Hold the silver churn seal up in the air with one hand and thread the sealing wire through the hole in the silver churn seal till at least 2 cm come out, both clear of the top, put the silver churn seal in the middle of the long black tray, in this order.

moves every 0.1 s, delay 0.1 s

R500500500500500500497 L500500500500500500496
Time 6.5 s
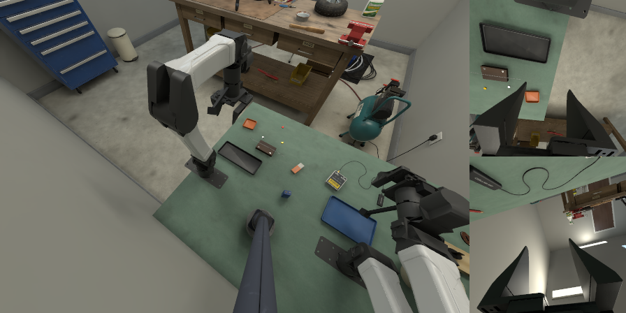C560 R636632298551527581417492555075 L492623358499600501417499556075

R496500503498498500500 L504502502501502499500
R491501507496494500492 L511505504502506497491
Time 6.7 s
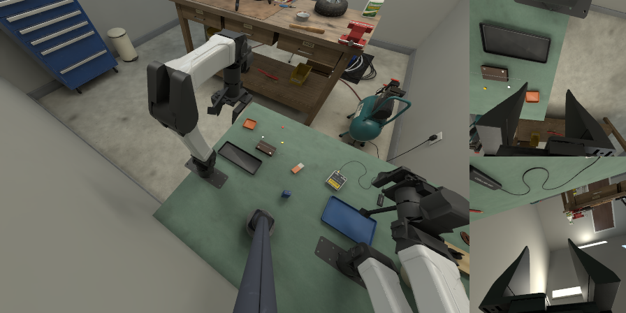C560 R635632298551528582417492554072 L492623358500600502418499557071

R481500513491488500500 L523511508504512494500
R470498520486481499491 L538519511506519491489
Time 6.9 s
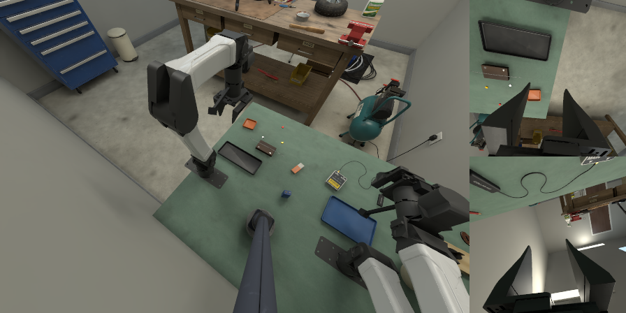C560 R632633300545533583413495549064 L496624360504600505422500562062

R460497524483475498500 L549524511508524489500
R455499523482472497491 L553525509508526488490
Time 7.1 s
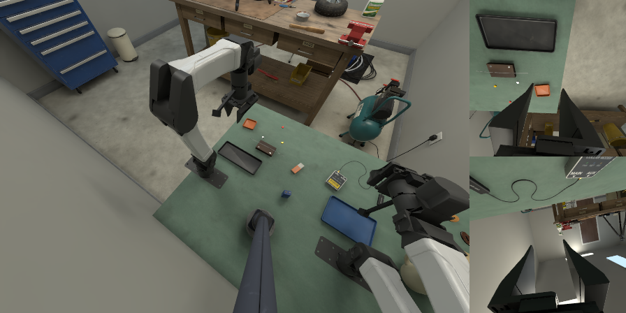C560 R625633305532542585406500535055 L505628362512599510432501573051

R450500519481470497500 L555525506507526488500
R449500515482470497491 L554526503507523489489
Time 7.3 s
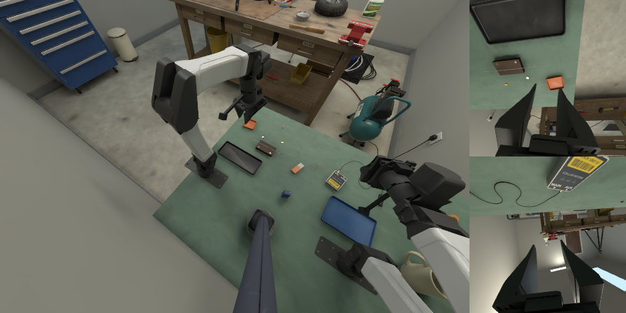C560 R615633309516552584401506516046 L516633364523597512446502584041

R449499510483471496500 L549531500505519491500
R449499507484470496492 L543536499503514494500
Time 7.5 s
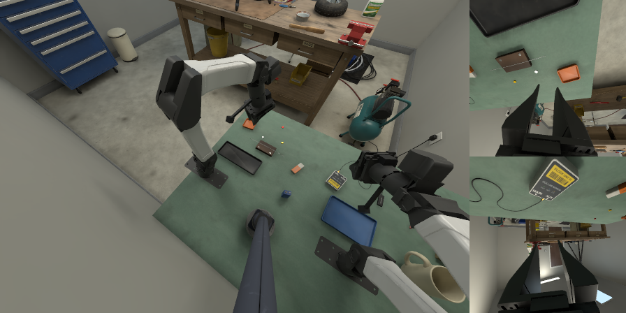C560 R606633311502562579401509496037 L526638365531594514457501591030

R448498503484469496500 L534538500501508497500
R448498499484469495495 L525536499500504499500
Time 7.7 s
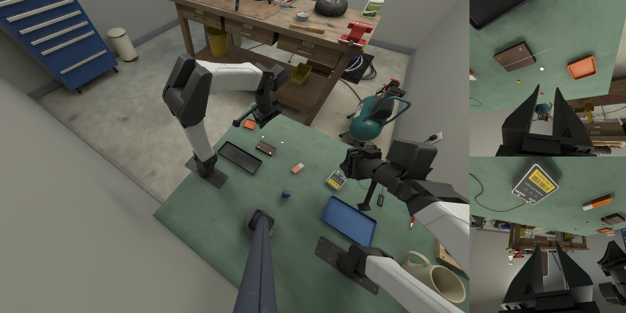C560 R596633312489570570404511474029 L533645365534593514463500593030

R448497494485470495500 L516529498499502500500
R448496490486469495500 L511523497
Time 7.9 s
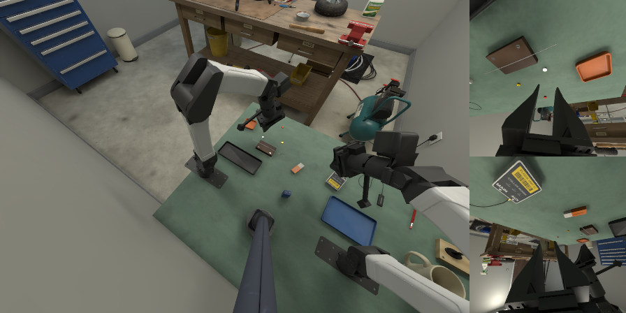C560 R586633311479577559412511454024 L537650365535593513464500593030

R451496486486469495500 L506516497
R453495484487469495500
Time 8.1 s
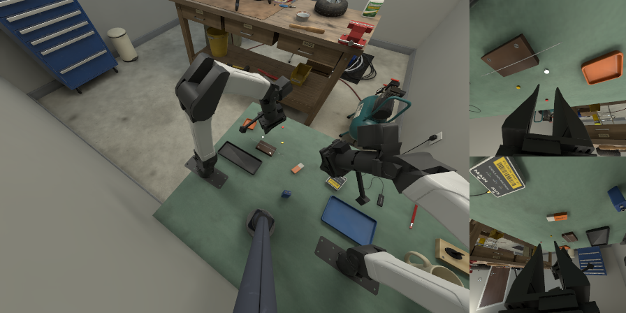C560 R579633309472582550420510441024 L538652365535593513464500593030

R461496484489474496500
R472497488492482497500
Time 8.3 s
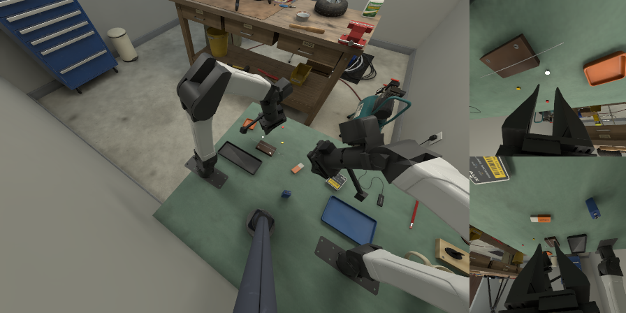C560 R569632305466587535437506423024 L538652365535593513465501594030

R482498492494489498500
R490498496
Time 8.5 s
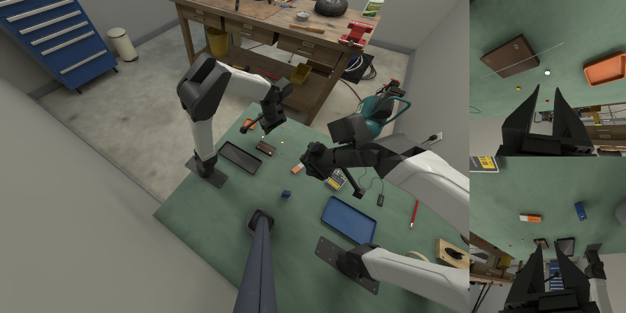C560 R566632304466589530442505419024 L538652365535593513465501594030

hold
hold
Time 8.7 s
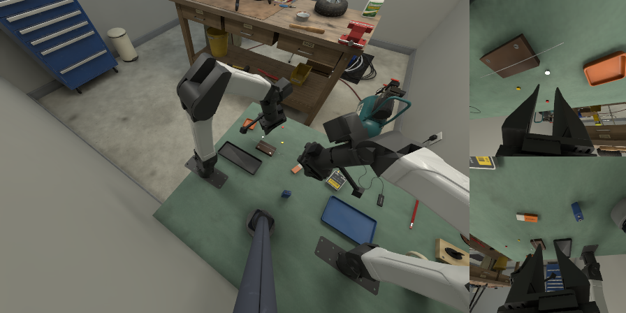C560 R565632303466590528443504418024 L538652365535593513465501594030

L500506499499499501500
L499507498499494501500
L499507497499488501500
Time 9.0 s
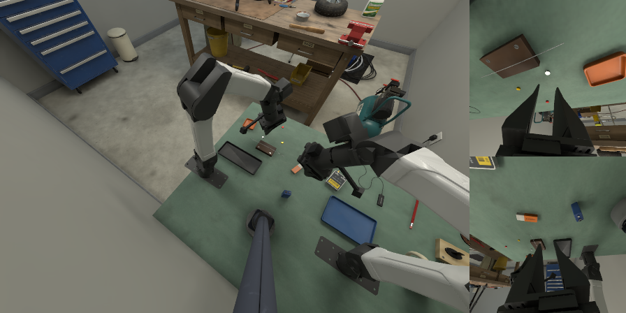C560 R565632303466590528443504418024 L538653365535593513462501593030

L498509498498482502500
L497509498498477502497
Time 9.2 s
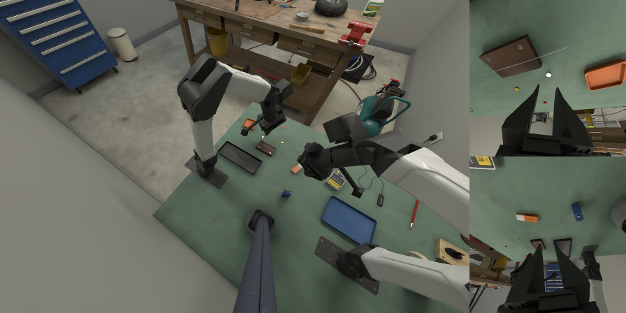C560 R565632303466590528443504418024 L538654364532593516452502588030

L497510498498475502500
L497510497498474502500
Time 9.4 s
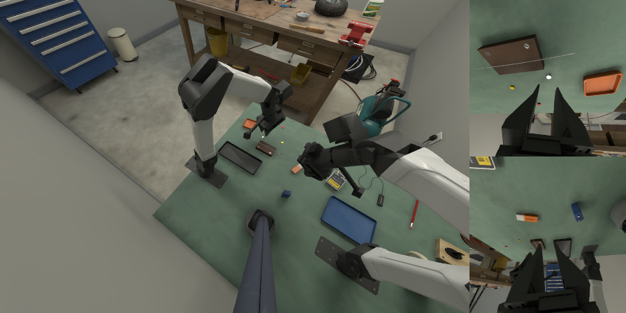C560 R565632303466590528443504418024 L537655364529594519437503578030

L497511497498474502500
L496513497498475503500
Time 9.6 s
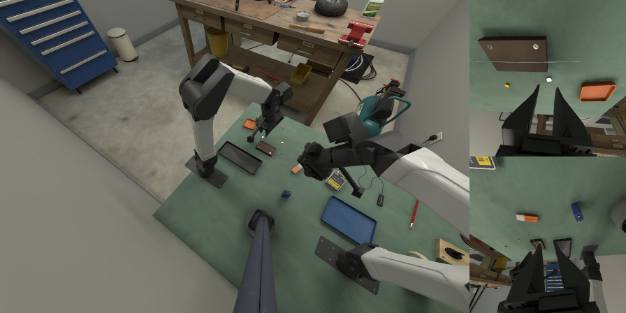C560 R565632303466590528443504418024 L537656364524594523425504566030

L495514498499482503500
L495514497499489503500
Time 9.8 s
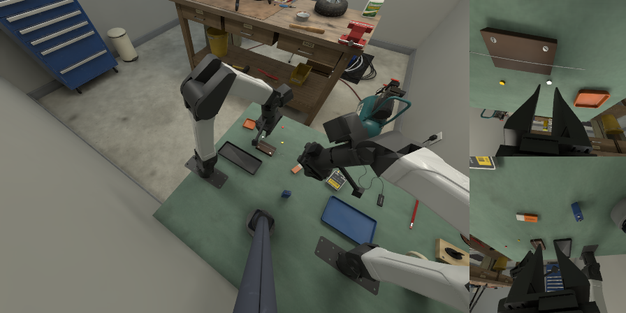C560 R565632303466590528443504418024 L537658363520595525416503555027

L495514497499495503500
L497513498
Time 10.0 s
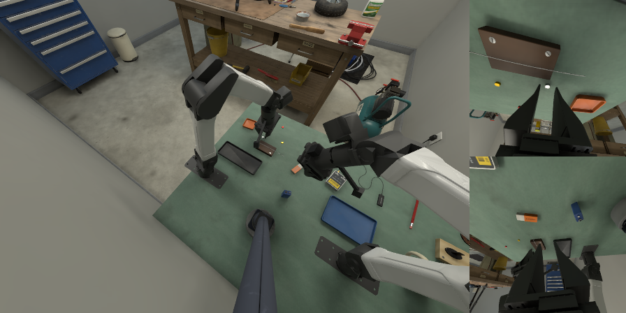C560 R565632303466590528443504418024 L536659363518595525414503552027

L497510499
hold
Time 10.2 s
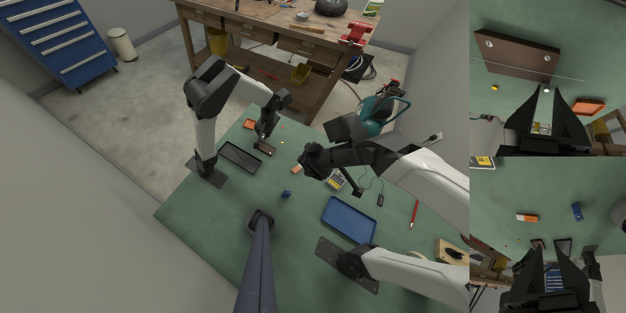C560 R565631303466590528443504418024 L536660363518595525414503551027

hold
L502505501501499501500
L505503502502498500500
hold
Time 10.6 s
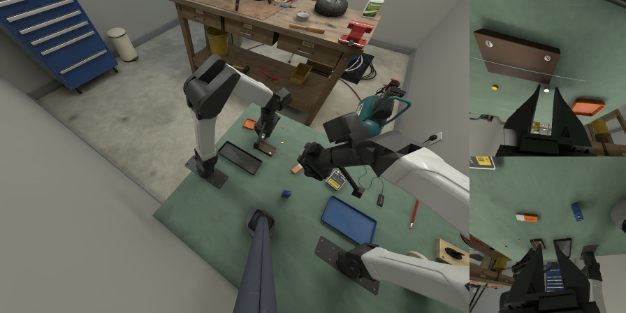C560 R565631303466590528443504418024 L536660363517595525414502551027

L505503502
hold
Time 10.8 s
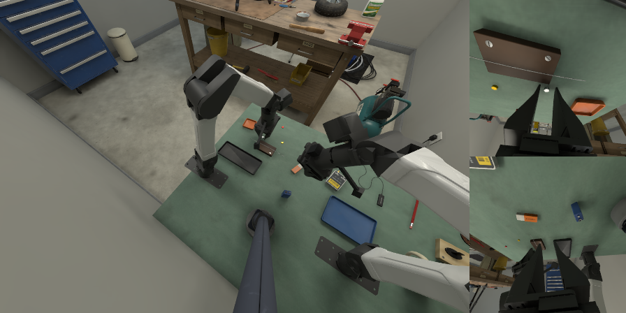C560 R565631303466590528443504418024 L536660363517595526414502550027

hold
L504501502500499500500
L502499501500500501500
hold
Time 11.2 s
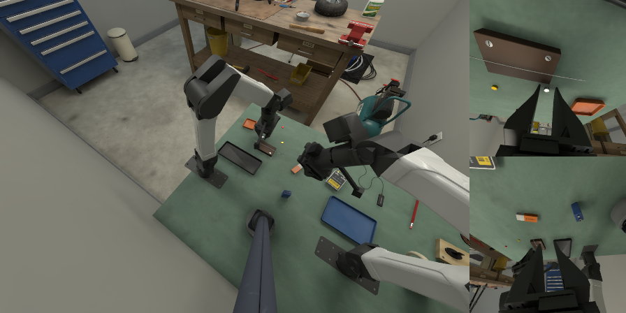C560 R565631303466590528443504418024 L536660363517595525414502551027

L503501501
L502504501
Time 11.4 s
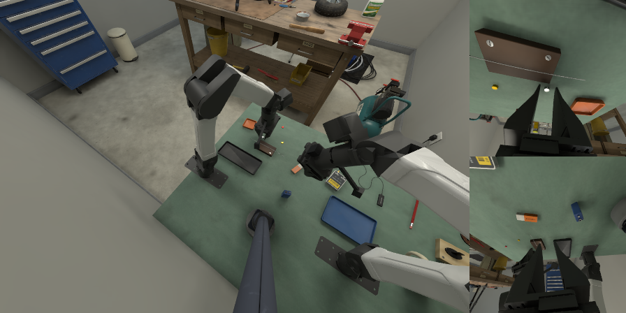C560 R565631303465590528443504418024 L536660363516595525414501551027

L501506500
L501506500500500500500
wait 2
L505497503502500498500
L509490506503500495500
L510490507
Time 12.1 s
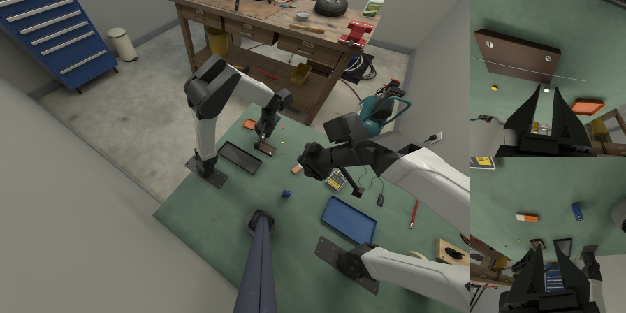C560 R565631303465590528443504418024 L536660363516595525414501551027

L510492505503500496500
L507498504502500498500
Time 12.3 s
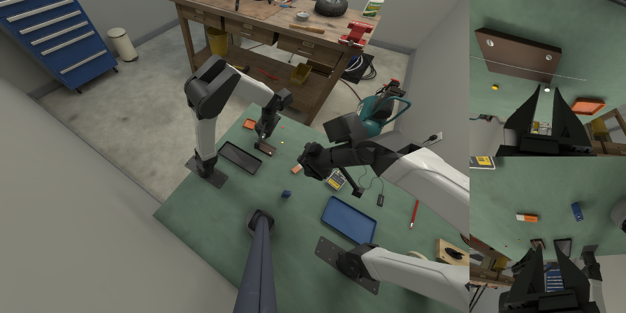C560 R565631303465590528443504418024 L536660363517595525414502550027

L505503503500500499500
L504504502500500500500
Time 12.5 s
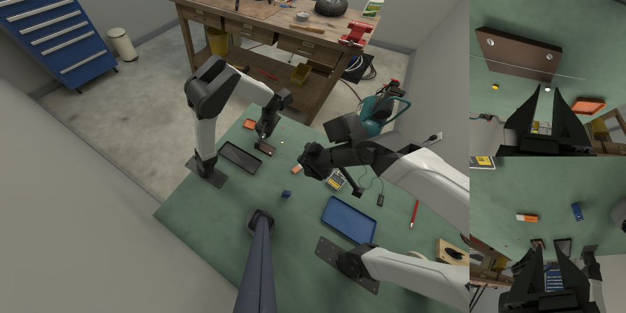C560 R565631303465590528444504418024 L536660363517595526414502550027

hold
hold
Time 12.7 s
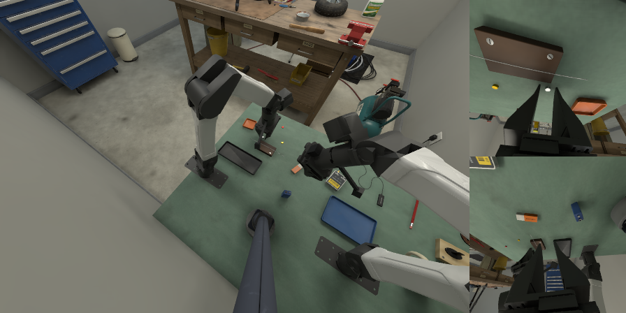C560 R565631303465590528444504418024 L537660363517595526414502551027

L502502501500500500495
L500501499
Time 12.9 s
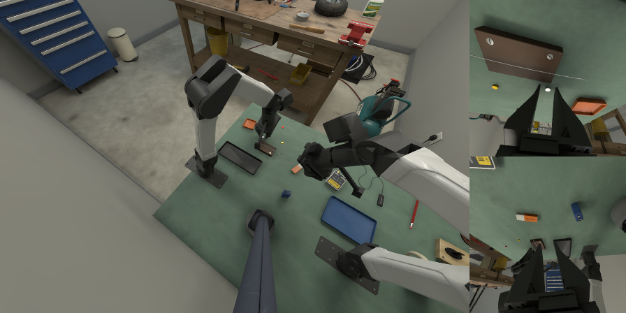C560 R565631303465590528444504418024 L537660363517595526414502551023

L500502500500500500495
hold
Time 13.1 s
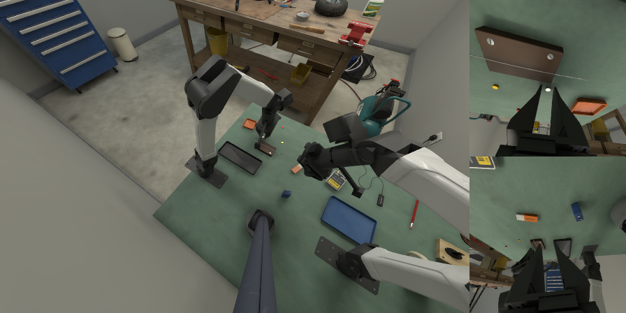C560 R565631303465590528444504418024 L537660363517595526414502551022

L500502499500500501495
hold
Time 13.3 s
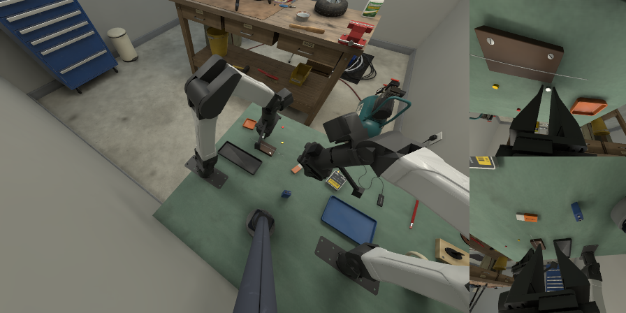C560 R565631303465590528444504418024 L537660363517595526414502551012

L499502500500500500497
hold
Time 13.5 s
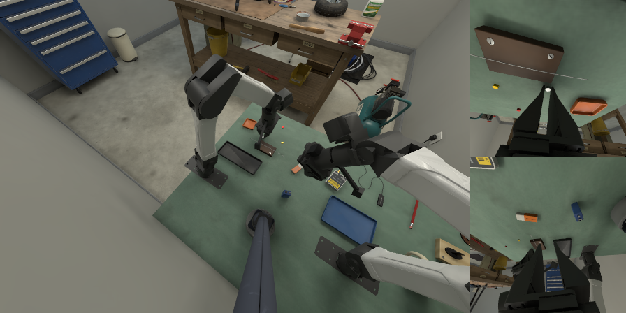C560 R565631303465590528444504418024 L537660363517595526414502550009

L500502499500500501497
hold
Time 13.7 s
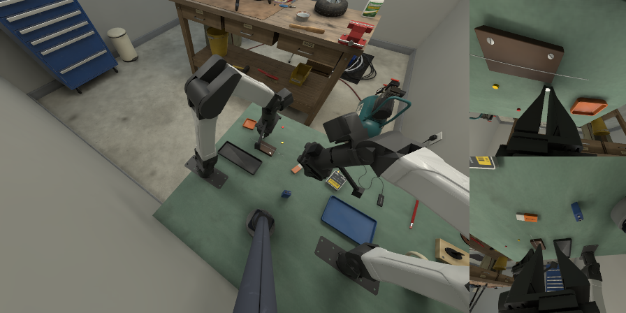C560 R565631303465590528444504418024 L537660363518595526414502551009

hold
R493503509 L500494500
